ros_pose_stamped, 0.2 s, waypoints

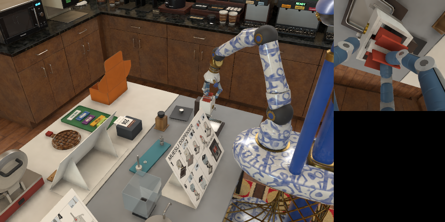R 467 -218 1011, 17 3 -99, 99 3 17, 29, tips 0 -54 147, 7 -1 143, -7 -2 143. Base. Camera 41 1149 1924, 36 -72 -59, -90 -44 -2
pose: {position: {x: 0.4673, y: -0.2178, z: 1.0115}, orientation: {x: 0.694, y: 0.714, z: 0.070, w: 0.050}}
gripper: {position: 0.0295}
thumb: {thumb_x: 0.0000, thumb_y: -0.0541, thumb_z: 0.1468}
index: {index_x: 0.0071, index_y: -0.0014, index_z: 0.1429}
middle: {middle_x: -0.0067, middle_y: -0.0018, middle_z: 0.1426}
base: {forward: 0.0000, left: 0.0000, turn_left: 0.000}

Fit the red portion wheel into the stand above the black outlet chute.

pose: {position: {x: 0.4674, y: -0.2177, z: 1.0080}, orientation: {x: 0.693, y: 0.715, z: 0.071, w: 0.050}}
gripper: {position: 0.0308}
thumb: {thumb_x: 0.0000, thumb_y: -0.0546, thumb_z: 0.1464}
index: {index_x: -0.0066, index_y: -0.0032, index_z: 0.1358}
middle: {middle_x: 0.0079, middle_y: -0.0023, middle_z: 0.1349}
base: {forward: 0.0003, left: -0.0005, turn_left: 0.000}
